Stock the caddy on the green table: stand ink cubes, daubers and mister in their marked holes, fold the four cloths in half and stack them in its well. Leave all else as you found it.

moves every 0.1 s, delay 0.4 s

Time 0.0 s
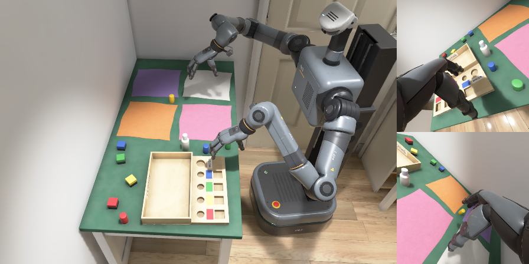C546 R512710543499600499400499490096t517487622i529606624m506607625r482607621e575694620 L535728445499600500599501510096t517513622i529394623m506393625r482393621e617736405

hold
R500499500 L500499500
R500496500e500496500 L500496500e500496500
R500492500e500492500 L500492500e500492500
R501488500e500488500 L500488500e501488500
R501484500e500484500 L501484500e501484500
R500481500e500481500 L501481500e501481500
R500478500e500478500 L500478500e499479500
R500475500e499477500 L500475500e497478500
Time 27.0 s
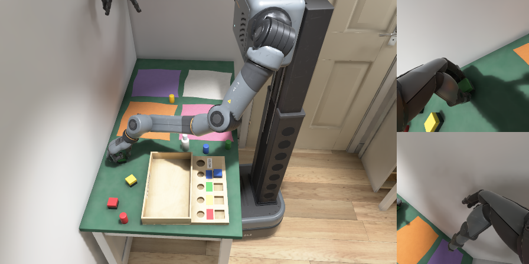C546 R434630536499600499400499491096t517487622i529606623m506607625r482607621e498614613 L423754457500600500598500520030t517477624i526430625m506431625r487460560e528676433

L538484487501503499500
L543494484501504499500
L545500483500504500500
L545500483500503500500
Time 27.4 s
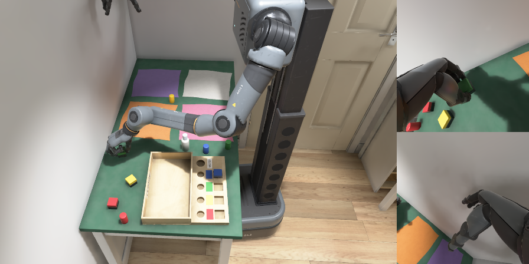C546 R434630536500600499400499491096t517487622i529606623m506607625r482607621e498614613 L427742456500600500598500520030t517477624i526430625m506431625r487459558e533676426

L545501483500503499500
L544501484501504499500e539486477
L544500484501504500500e539482478
L545500483500503500500
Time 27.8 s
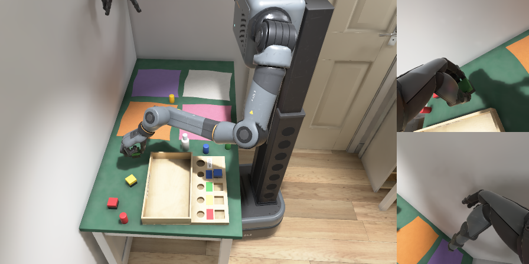C546 R434630536499600499400499491096t517487622i529606623m506607625r482607621e498614613 L444737450499600500599500515030t517477624i526430625m506431625r487459558e550676415

L544501483500503499500
L544500483500504499500
L544500484501504500500
L545501484501503500500
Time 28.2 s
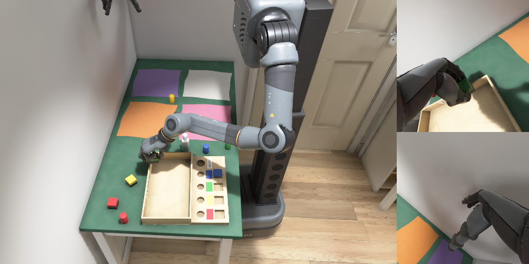C546 R434630536500600499400499491096t517487622i529606623m506607625r482607621e498614613 L463737442500600501600500509030t517477624i526430625m506431625r487459558e568670405

L545500483500503500500
L544500483500503500500
L543500483500504500500e530468496
L544501483500504499500
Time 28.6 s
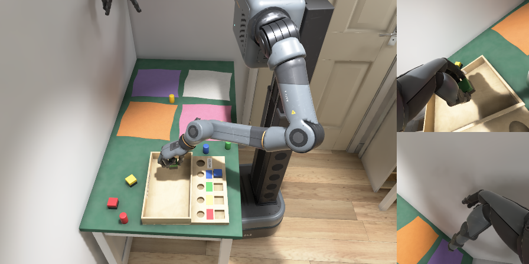C546 R434630536499600499400499491096t517487622i529606623m506607625r482607621e498614613 L480737436500600501600500505030t517477624i526430625m506431625r487459558e585660399

L544503484500503499500
L541507485500503500500
L534514488
L525520491
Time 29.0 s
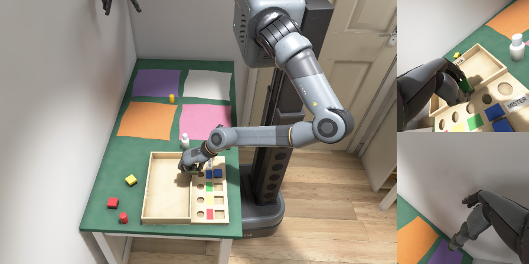C546 R434630536499600499400499491096t517487622i529606623m506607625r482607621e498614613 L502737428500600502600500499030t517477624i526430625m506431625r487459558e601647398

L517519494
L511515496
L505508498
hold
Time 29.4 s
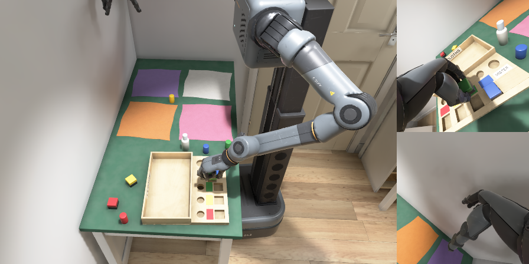C546 R434630536499600499400499491096t517487622i529606623m506607625r482607621e498614613 L519741421500600502600500495030t517477624i526430625m506431625r487459558e613639402

hold
L500500500
L500501500
L499502500
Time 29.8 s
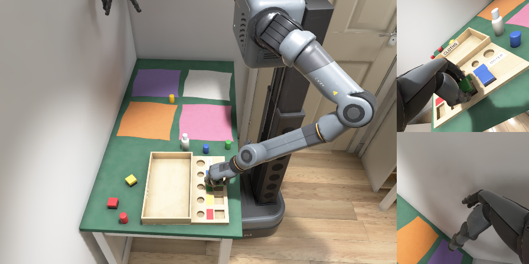C546 R434630536499600499400499491096t517487622i529606623m506607625r482607621e498614613 L525747419500600502600500495030t517477624i526430625m506431625r487459558e616642407

L499503499
L499503499
L500504500
L500504500
L500504500
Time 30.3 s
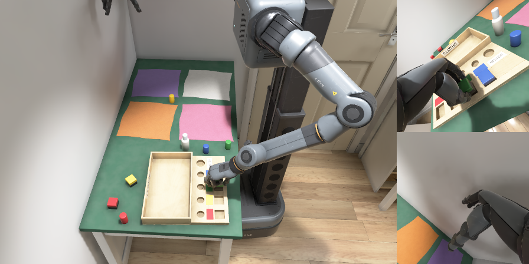C546 R434630536499600499400499491096t517487622i529606623m506607625r482607621e498614613 L525748419500600502600500495030t517477624i526430625m506431625r487459558e616642407

L500504500
L500504500
L500503500
L500503500
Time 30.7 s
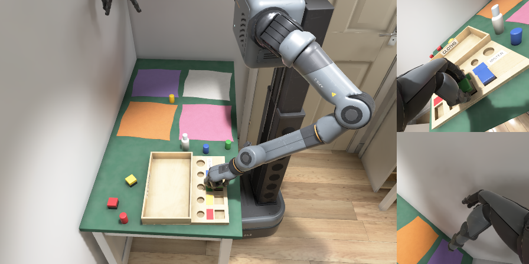C546 R434630536499600499400499491096t517487622i529606623m506607625r482607621e498614613 L524749419500600502600500495030t517477624i526430625m506431625r487459558e615643407

L500504500
L500504500
L500504500
L500500500
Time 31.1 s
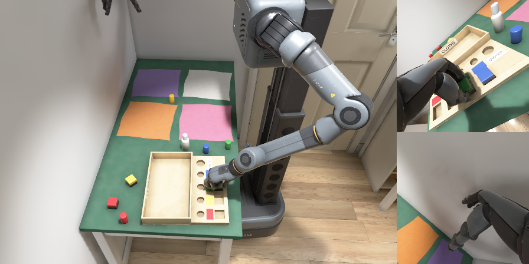C546 R434630536499600499400499491096t517487622i529606623m506607625r482607621e498614613 L524751419500600502600500495030t517477624i526430625m506431625r487459558e615645408

hold
hold
hold
hold
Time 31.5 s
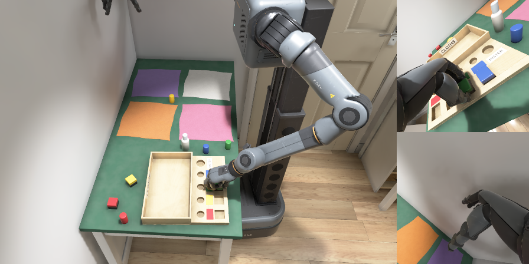C546 R434630536499600499400499491096t517487622i529606623m506607625r482607621e498614613 L524752419500600501600500495030t517477624i526431624m506432624r487459558e615646408

L501500500
Lt500493499m500503499r500499500
Lt500497500i500501500m500501500
Lt500501500i500499500m500499500r500501500
Lt500501500r500501500
Lt500501500i500498500m500498500
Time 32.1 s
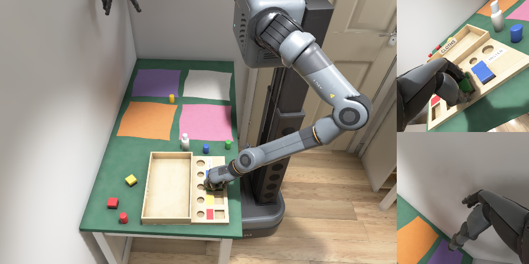C546 R434630536499600499400499491096t517487622i529606623m506607625r482607621e498614613 L524752419500600502600500495030t517477624i526431624m506431625r487459558e615646408

Lt500502500i500497500m500497500
Lt500504500i500495500m500494500
Lt500505500i500495500m500491500r500500504
Lt500503500m500492500r500501506
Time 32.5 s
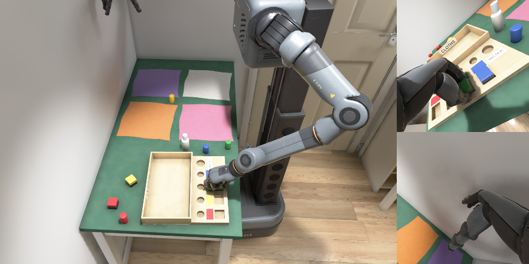C546 R434630536499600499400499491096t517487622i529606623m506607625r482607621e498614613 L524752419500600502600500495033t516479624i526430625m506431625r487459558e615646408

Lm500494500
Lr500500504
Lr500500503
hold
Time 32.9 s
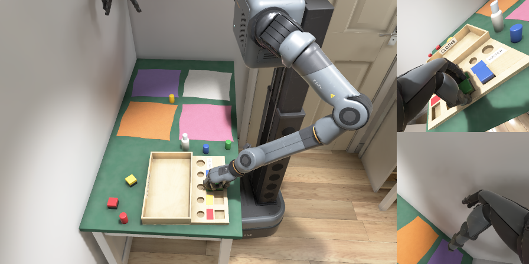C546 R434630536499600499400499491096t517487622i529606623m506607625r482607621e498614613 L524752419500600502600500495041t516483624i526425625m506425624r487459559e615646408

Lm500500501
Lm500501501
hold
L500496499m500502500
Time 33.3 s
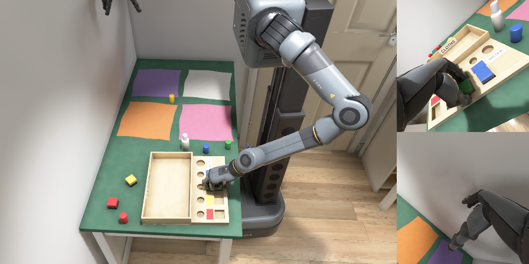C546 R434630536499600499400499491096t517487622i529606623m506607625r482607621e498614613 L524752419500600502600500495046t516484624i526423625m506420624r487460566e615646408

L500490499i500499500m500501500
L500482500
L499476500t501501500i500499500
L492474501500498500500i500499500
L483476502500496500500
L472484503500493500500
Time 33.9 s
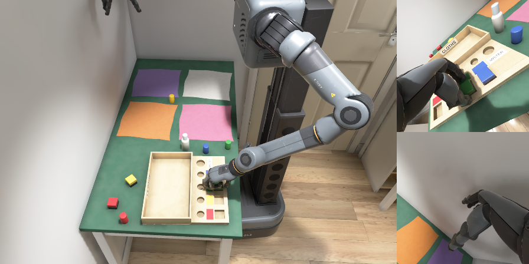C546 R434630536499600499400499491096t517487622i529606623m506607625r482607621e498614613 L524750419500600502600500495045t516484624i526423625m506422625r487460566e615644407

L462493504500489500500
L456498505500488500500
L455500505499488500500i500499500e472533498
L454500505499488500500e469534501
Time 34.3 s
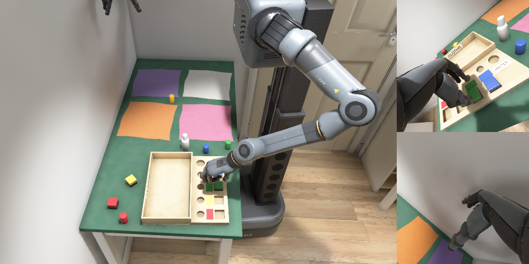C546 R434630536499600499400499491096t517487622i529606623m506607625r482607621e498614613 L521739419500600502600500498047t517485624i526422625m506422625r487460566e614637403

L454499505500488500500
L454499505500487500500
L455500505499487500500t500501500m500499500
L455500505499488500500
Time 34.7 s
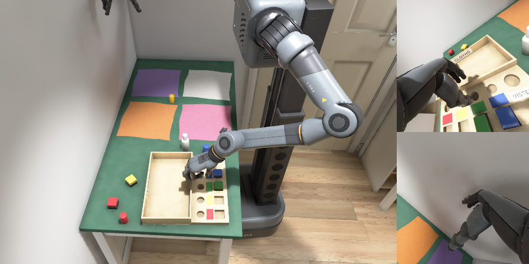C546 R434630536499600499400499491096t517487622i529606623m506607625r482607621e498614613 L503738421500600502599500515047t517485624i526422625m506422625r487460566e605649401

L454500505500488500500
L454499505500488500500e457524514
L454499505499488500500i500499500e455520515
L455499505499488500500e455517518
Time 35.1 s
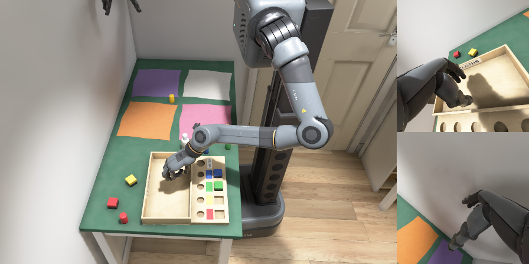C546 R434630536499600499400499491096t517487622i529606623m506607625r482607621e498614613 L483737423500600501594500534047t517485624i526421625m506422625r487460566e590664406

L455499504499488500500t500501500m500499500e454513520
L459501504499487500500e456509521
L464503504499487500500
L470513503500491501500
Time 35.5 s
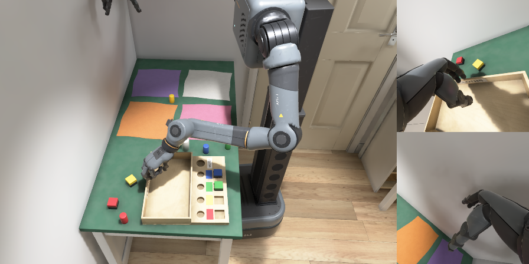C546 R434630536499600499400499491096t517487622i529606623m506607625r482607621e498614613 L463737425500600501586499550048t517486624i526421625m506421625r487460566e571676412

L477525502500496501500t500499500m500501500
L487530501
L495528500
L499523499
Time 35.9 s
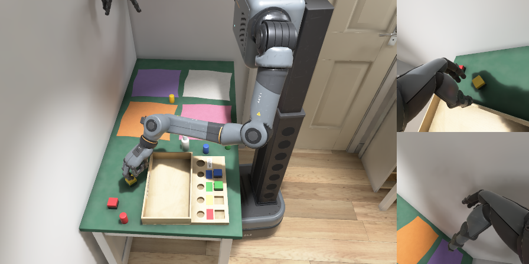C546 R434630536499600499400499491096t517487622i529606623m506607625r482607621e498614613 L445738427501600500575499566050t517486624i527421625m506420625r487460566e552680422

L500516500
L500509500
hold
hold
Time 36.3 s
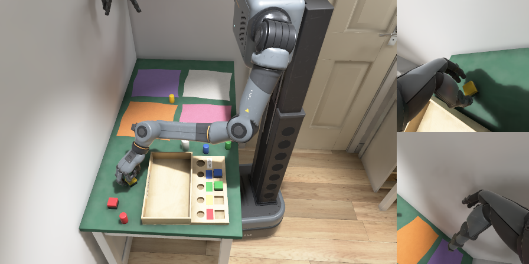C546 R434630536499600499400499491096t517487622i529606623m506607625r482607621e498614613 L438749428501600501572499569049t517486624i527420625m506421625r487460566e543680427

L501500500
hold
hold
Lt500496500i500504500m500505500
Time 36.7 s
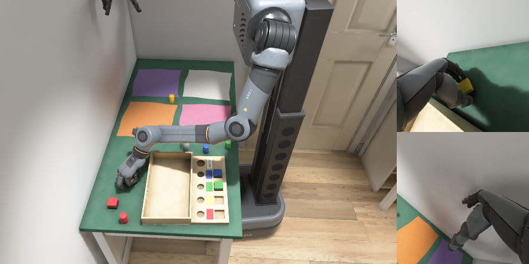C546 R434630536499600499400499491096t517487622i529606623m506607625r482607621e498614613 L438754428500600501573500569048t517486624i527420625m506421625r487460566e542680429

Lt500490500i499510500m500511500
Lt500488500i499512500m500513500
Lt500490500i499510500m500506500
Lt500501499m500501499
Lt500497498i500501499m500503498
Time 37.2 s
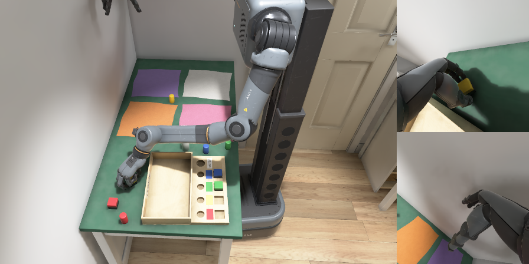C546 R434630536499600499400499491096t517487622i529606623m506607625r482607621e498614613 L438754428500600501573500569047t517485624i526421625m506422625r487460566e542681429

Lt500492498i500502499m500505498r500500497
Li500501499m500504499
Lt501492499r500500497
Lt501493499r500500497
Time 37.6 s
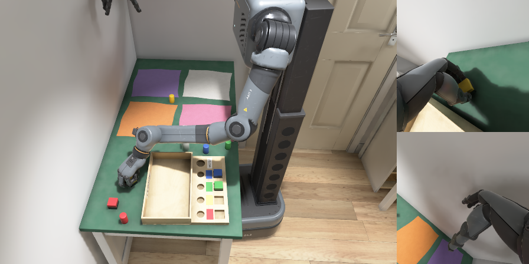C546 R434630536499600499400499491096t517487622i529606623m506607625r482607621e498614613 L438754428500600501573500569031t517478624i526431625m506430625r487460566e542681429

Lr500500497
Lr500500497
hold
Li500503500r500499498
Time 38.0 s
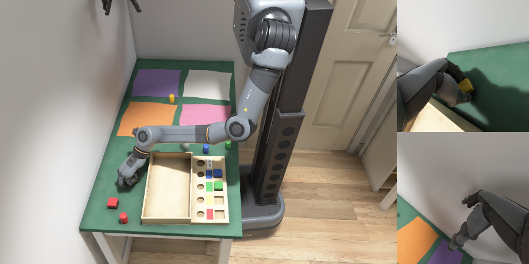C546 R434630536499600499400499491096t517487622i529606623m506607625r482607621e498614613 L438754428500600501573500569030t517477623i526430624m506431625r487460564e542681429

hold
L500497500
L500491500r500499499
L500483500
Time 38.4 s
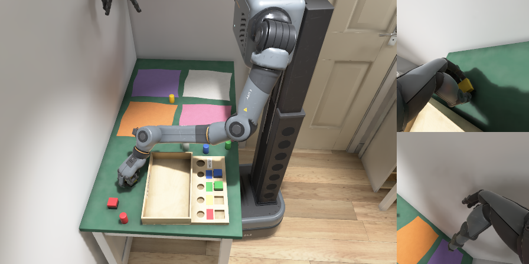C546 R434630536499600499400499491096t517487622i529606623m506607625r482607621e498614613 L438754428500600501573500569030t517477623i526430624m506431625r487460560e542681429

L500475500
L503469499500501500500e507497488
L510466497500502500500
L520471494500504500500
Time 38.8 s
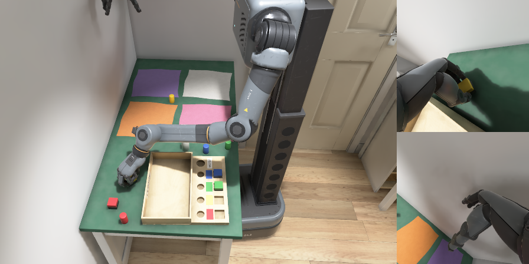C546 R434630536499600499400499491096t517487622i529606623m506607625r482607621e498614613 L438751428500600501573500569030t517477623i526430625m506431625r487458558e543681428

L531484491500509500500
L540495489500513500500
L544499488500513500500
L546500488500512501500e548484476
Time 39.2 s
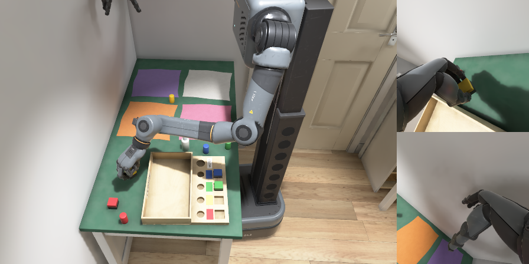C546 R434630536500600499400499491096t517487622i529606623m506607625r482607621e498614613 L441738427500600500574500567030t517477623i526430625m506431625r487458558e547680424

L546501488500512501500
L546501488500513500500
L546501488500513500500
L546501488500512500500
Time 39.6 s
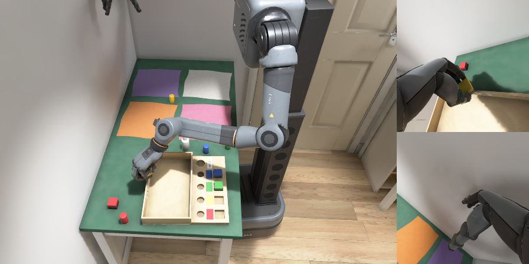C546 R434630536499600499400499491096t517487622i529606623m506607625r482607621e498614613 L458735422499600500585501553030t517477623i526430625m506431625r487458558e565677415

L546500488500512500500
L546500488500513501500e535462486
L546501488500513501500e532460489
L545501488500512500500
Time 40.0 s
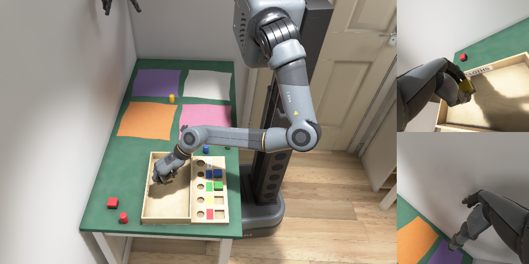C546 R434630536499600499400499491096t517487622i529606623m506607625r482607621e498614613 L478736417498600500593502536030t517477623i526430625m506431625r487458558e585667406

L546501488500512500500
L545502488500512501500
L541504489500511501500
L534510491500509500500
